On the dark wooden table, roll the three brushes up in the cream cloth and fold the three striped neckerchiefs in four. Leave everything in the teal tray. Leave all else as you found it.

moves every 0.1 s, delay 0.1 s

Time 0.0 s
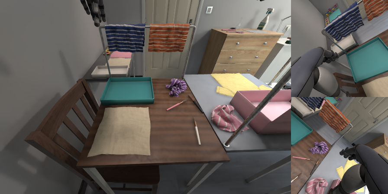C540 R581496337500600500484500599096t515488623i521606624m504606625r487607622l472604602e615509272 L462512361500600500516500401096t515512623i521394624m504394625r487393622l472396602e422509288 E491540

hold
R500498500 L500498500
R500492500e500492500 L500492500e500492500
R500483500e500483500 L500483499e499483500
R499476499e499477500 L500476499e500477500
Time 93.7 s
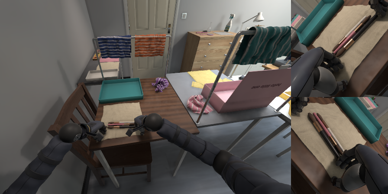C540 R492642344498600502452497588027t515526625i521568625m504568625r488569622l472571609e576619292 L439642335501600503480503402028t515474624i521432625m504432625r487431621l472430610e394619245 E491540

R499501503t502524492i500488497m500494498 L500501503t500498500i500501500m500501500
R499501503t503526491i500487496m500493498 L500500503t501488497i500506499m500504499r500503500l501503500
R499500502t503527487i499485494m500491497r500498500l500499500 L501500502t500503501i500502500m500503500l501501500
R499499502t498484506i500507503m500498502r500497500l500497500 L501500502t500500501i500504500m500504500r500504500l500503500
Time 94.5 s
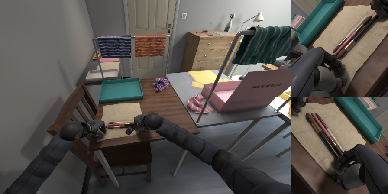C540 R491642345498600502452497588014t515533624i521564625m504560625r488559622l472561609e575618292 L439642337501600503480503402012t515467624i521440626m504439626r487441622l472439609e394619247 E491540

Rt500498500i500501500m500495500r500495500l501495500 Lt500495500i500506500m500506500r500505500l500504500
Rm500495500r500495500l501495500 L500500501t500496500i500506500m500505500r500505500l500504500
Rm500495500r500495500l500495500 Lt500495500i500506500m500506500r500505500l500504500
Rm500495500r500495500l500495500 Lt500495500i500506499m500506500r500505500l500505500
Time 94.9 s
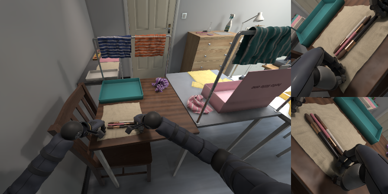C540 R491642346498600502452497588015t515530624i521565625m504554625r488553622l472555609e574618293 L439642337501600503480503402000t515462625i521447626m504446626r487448622l472444609e394619247 E491540

Rm500495500r500496500l500496500 Lt499494500m500506500r500504500l501505500
Rt500507498i500498499m500499499r500503500l500501500 Lt500493499i500504498m500504499l501504500
Rt502523492i500489497m500496497l500504500 Lt500492499i499503499m500502499
Rt504536484i499482494m501492495 Lt502480492i498512495m501506497
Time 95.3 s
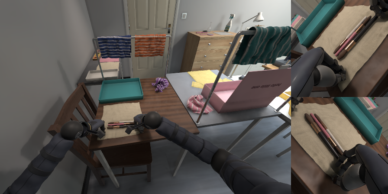C540 R491642346498600502452497588011t515531624i521565625m504548625r488549622l472550609e574618293 L439642338501600503480503402000t515459626i522449626m504452626r487453622l472450609e394619247 E491540

Rt505534482i499482493m501491495 Lt504466482i497520491m501509495
Rt503527485m501489495r500499500l501500500 Lt506457474i497527486m501513492
Ri500485494l500499500 Lt506459476m501512493
Rt502527485m499488494r500498500l500498500
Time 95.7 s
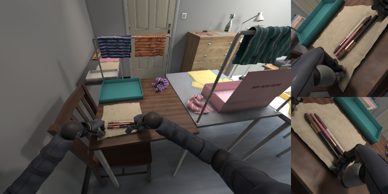C540 R491642346498600502452497588000t518545620i520558623m506549625r488553622l472554609e574618293 L439642338501600503480503402000t515453624i522449626m504453625r487453622l473451609e394619247 E491540

Rt503526485i499482493m503491495r500497500l500497500
Ri498480492m501494497r500497500
hold
Rt503524485l500499500
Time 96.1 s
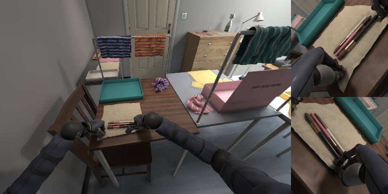C540 R491642346498600502452497588000t517550619i520561624m504542622r488549622l472551609e574618293 L439642338501600503480503402000t514451623i522449626m503453625r487453622l473451609e394619247 E491540

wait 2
Rm500493496
Ri500478491 Li496525487
L500499499t506471484i497521490m502508495r500498500l499499500
Rm500493496 L500498497501500500500t503487494i498512495m501503498r500497500l500498500
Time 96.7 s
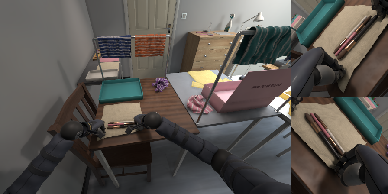C540 R491642346498600502452497588000t518550619i518561625m505543623r488548622l472550609e574618293 L439642337501600503480503402000t514451623i522449626m503453625r487453622l473451609e394619247 E491540

L500497496t501511500i500495499m500492499r500490500l500489500
L500497496501500500500t499510501i499500499m499493500r500496500l500494500
L500498497501500500500t500513501i500493500m499491501r501492500l500490500
L500500497t500507501i499496500r500497500l500498500
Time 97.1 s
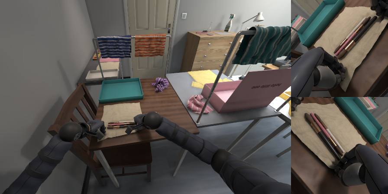C540 R491642346498600502452497588000t518550619i516561625m505542623r488548622l472550609e574618293 L439641336501600504480504402000t515459624i522446626m505447625r487446622l472443609e394619246 E491540

Rr500499500 L500500497t500510500i499491500m499490500r500491500l500492500
L500500497t500502500i499497500m500496500r500497500l500499500
L500499497t500508500i500492500m500491500r500491500l500491500
L500500497t500510500i500491500m500490500r500490500l500490500
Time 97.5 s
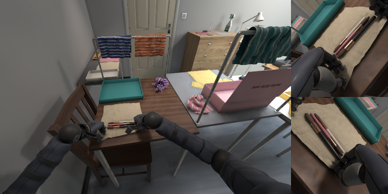C540 R491642346498600502452497588000t518550619i516561625m505542623r488548622l472550609e574618293 L439641335501600504480505402014t515468624i521438626m504439625r487439622l472437609e393619244 E491540

Lt500509500r500490500
L500502500
L500503500r500498500
L500503500
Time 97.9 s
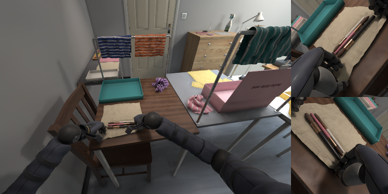C540 R491642346498600502452497588000t518550619i516561625m505542623r488548622l472550609e574618293 L439641334501600504480505402032t515477624i521429626m504429625r487429622l472427609e393619244 E491540

L500502500
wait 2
L501501501501500500500t500498500i500503500m500501500r500502500l500502500
Lt501490498i500506498m500503499r500505500l500504500
L500501502502500499500t502477494i500513497m500506499r500507500l500506500
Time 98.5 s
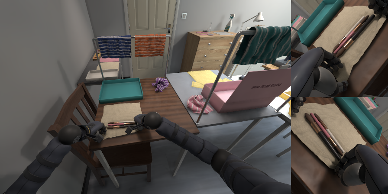C540 R491642346498600502452497588000t518550619i517561625m505542623r488548622l472550609e574618293 L439642334501600505480505402033t515477624i521430626m504429625r487429622l472427609e393619244 E491540

L500501502t503474492i499514496m500507498l500505500
L500500502502500500500t503472488i499515495m501509497r500504500l501504500
L501500502502500500500t502481491i499512496m501508498r500504500l501504500
L501500502502500499500t498515507i501496503m500501502r500502500
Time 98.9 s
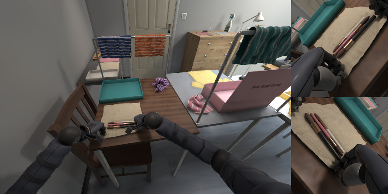C540 R491642346498600502452497588000t518550619i517561625m505542623r488548622l472550609e575618293 L439642335502600507480507402000t517454618i520443622m504436624r487435622l472433609e393619243 E491540

L500500502502500499500t499515508i501497503m499499503r500504500l500504500
L500500502502500500500i501499502m499500502
L500500502502500500500t501494499i500504499m500502500r500505500l500505500
Lt502479491i499512495m501506497r500505500l500505500
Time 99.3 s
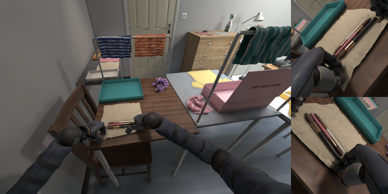C540 R491642346498600502452497588000t518550619i517561625m505542623r488548622l472550609e574618293 L440642336502599510480511403008t516462624i521440625m504439625r487440622l473438609e394620242 E491540

L500501501501500500500t504466482i499518492m501510496
L500500501t504470482i499517492m500509496
L500500501r500501500l500501500
Lt500509505i500501501m500500502r500505500l500505500
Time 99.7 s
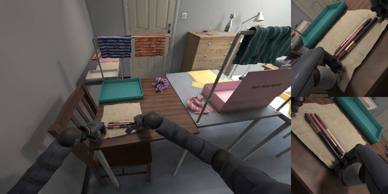C540 R491642346498600502452497588000t518550619i517561625m505542623r488548622l472550609e574618293 L440642337502599512480512403000t515449619i521444624m504446623r487445622l472443609e394620242 E491540

Lt500509506m500500503r500504500l500504500
Lt500508504i500502501m500501502
Li500504501m500504501
Lt500498501i499505500m500505500r500504500l500504500
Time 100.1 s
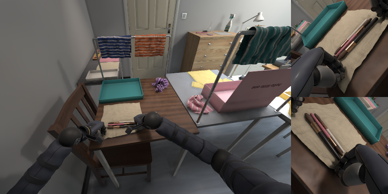C540 R491642346498600502452497588000t518550619i517561625m505542623r488548622l472550609e574618293 L440642337502599512480512403000t515455624i522444625m504446625r487449622l472447609e394620242 E491540

Lt501498501i500507499m500505500
Li500508498m500505500
Lt502491496i499509497m501504498
Lt502483492i498513495m501506496
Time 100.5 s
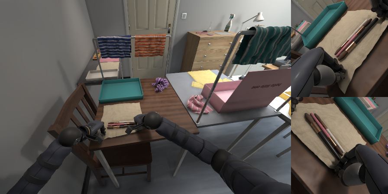C540 R491642346498600502452497588000t518550619i517561625m505542623r488548622l472550609e574618293 L440642337502599512480512403000t515456625i522447626m504449626r487452622l472451609e394620242 E491540

L500499500499500500500t502488495i498507497m501502497r500498500l500497500
L500497501497500501500t501497499i499502499m500499499r500495500l500495500
L500495501497500501500t501512501i500495499m500491501r500488500l500489500
L500494501497500500500t501506500i500498499m500496500r500494500l500494500
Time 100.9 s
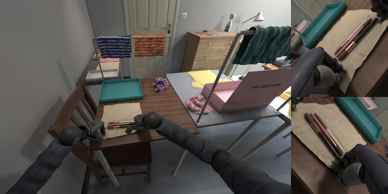C540 R491642346498600502452497588000t518550619i517561625m505542623r488548622l472550609e575618293 L440642337502599510480510402000t514455624i521447626m504449625r487451622l472449609e394620243 E491540

L500496501497500500500t501513500i500488500m500488500r500492499l500489500
Lt500503500i500497500m500498499r500498500l500497500
L500500501t500510500i500490500m500491500r500490500l500492500
L500500501499500500500t500504500i500498500m500497500r500495501l500496500
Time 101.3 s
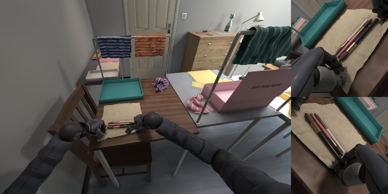C540 R491642346498600502452497588000t518550619i517561625m505542623r488548622l472550609e574618293 L440640337501600506480506402012t515466624i521439626m504439625r487441621l472438609e394619246 E491540

Lt500511500i500490500m500489500r500490500l500490500
L500500500499500501500t500503500i500498500m500497500r500497500l500497500
L500500500498500501500t500509500i500491500m500491500r500490500l500490500
L500500501
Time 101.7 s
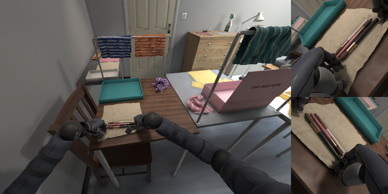C540 R491642346498600502452497588000t518550619i517561625m505542623r488548622l472550609e574618293 L440640338501600505480505402027t515474624i521432626m504432625r487432622l472430609e394619247 E491540

L500502501t500506500i500494500
L500503500
L500504500
L500504500
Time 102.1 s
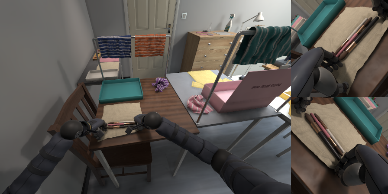C540 R491642346498600502452497588000t518550619i517561625m505542623r488548622l472550609e574618293 L439641338501600504480504402039t515480624i521426626m504426625r487425622l472423609e394619247 E491540

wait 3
Lt500499500i500501500m500501500r500501500l500501500
Lm500501500r500503500l500503500
L501500501r500502500l501502500
Li500501500r500503500l501503500
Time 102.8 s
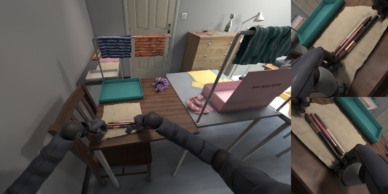C540 R491642346498600502452497588000t518550619i517561625m505542623r488548622l472550609e574618293 L439642338501600504480504402038t515480624i521427626m504427625r487427622l472425609e394619247 E491540

Lt500494499i500504499m500501499r500505500l500505500
Lt500498500i500502500m500502500r500501500l500501500
Lt501493499i500504499m500502500r500504500l500504500
L500500501t500500501i500500501r500499500l500499500
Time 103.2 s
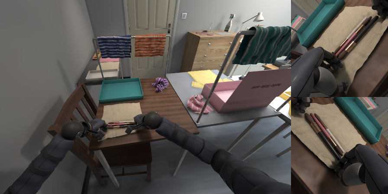C540 R491642346498600502452497588000t518550619i517561625m505542623r488548622l472550609e574618293 L440642338501600504480504402033t515477624i521429625m504428625r487430622l472428609e395619247 E491540

Lt500495500i500503500r500504500l500504500
Lt500502500i500499500m500501500r500498500l500499500
Ll500499500
L500500501501500500500t500502500i500499500m500502500r500498500
